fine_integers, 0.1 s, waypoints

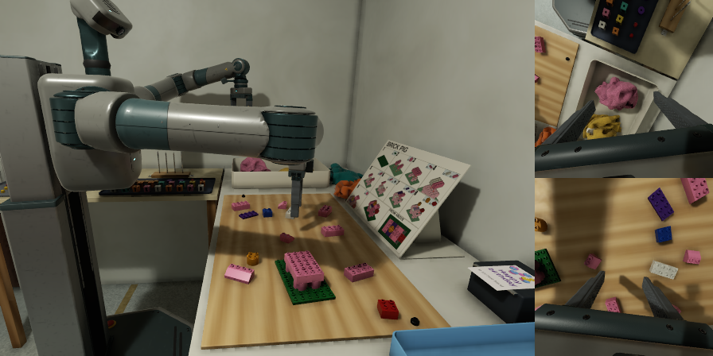R 602 -130 81, -1 0 -100, 45 89 -1, 82. L 539 480 291, 0 0 -100, -35 94 0, 128. Base. Camera 279 -931 429, 26 92 -28, 96 -27 2
60244,-13019,8094,-7215,-30491,89,8233,53920,48020,29052,5620,-30906,61,12800,0,0,0

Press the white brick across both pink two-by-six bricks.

62509,-3493,6630,-8823,-30150,-19,8233,53967,47955,29069,5423,-30953,59,12800,-3,-80,-1
